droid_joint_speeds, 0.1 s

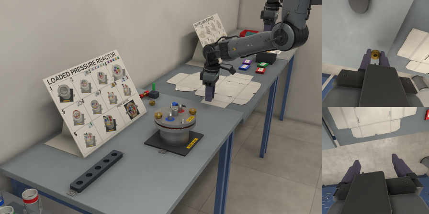R joints -40 12 -7 138 31 -98 -18, 200 -270 1099, 0 0 -100, 0 -100 0, 94. L joints -4 -1 -25 76 9 -72 21, 348 90 883, 0 0 -100, 7 -100 0, 27. Torso joints 727. Base. Camera -114 1453 1510, 41 -80 -43, -89 -46 1

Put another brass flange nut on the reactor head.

[0.00, 0.00, 0.00, 0.00, 0.00, 0.00, 0.00, 0.00, -0.25, -0.14, 0.45, 0.44, 0.82, -0.17, 0.77, 1.00, 0.000, 0.000, 0.000, 0.00]
